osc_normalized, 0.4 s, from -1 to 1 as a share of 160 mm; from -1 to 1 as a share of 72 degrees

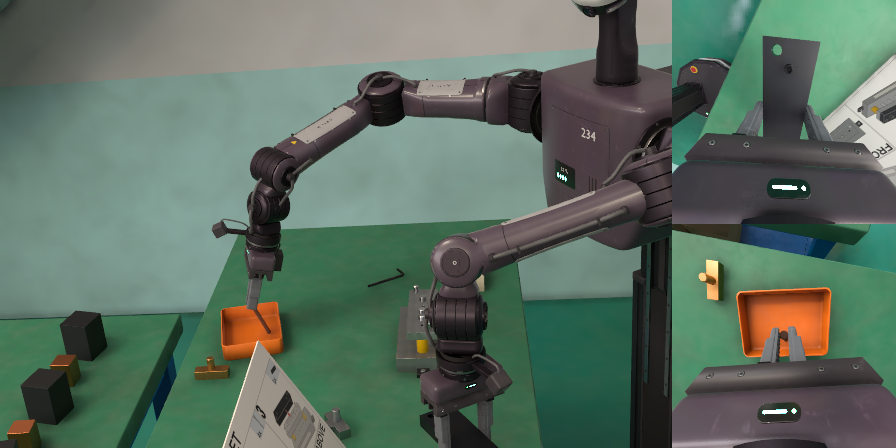R 643 -390 84, 27 -7 -96, -27 -96 0, 12. L 568 301 141, 0 0 -100, 100 0 0, 56. Base. Camera 1189 1383 1053, -35 -84 -41, -90 42 -9

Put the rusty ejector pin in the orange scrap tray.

[0.164, -0.047, -0.157, -0.025, -0.082, 0.000, 1.00, 0.001, 0.001, -0.001, 0.000, 0.000, 0.000, 0.17, 0.000, 0.000, 0.000]
